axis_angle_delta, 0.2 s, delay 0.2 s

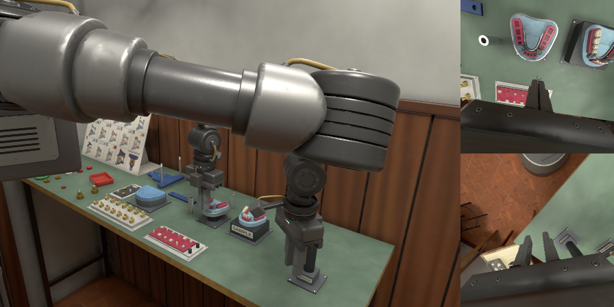R 503 -268 138, 0 1 -100, 15 99 1, 23. L 464 118 93, 0 0 -100, 42 -91 0, 1. Base. Camera 115 -726 587, 43 84 -34, 89 -45 2

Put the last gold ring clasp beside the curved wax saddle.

right position: 0.0 0.0 0.0
left position: 2.5 3.2 0.0; rotation: 0.00 0.00 1.00 52.7; gripper: 0.0
base: 0.0 0.0 0.0
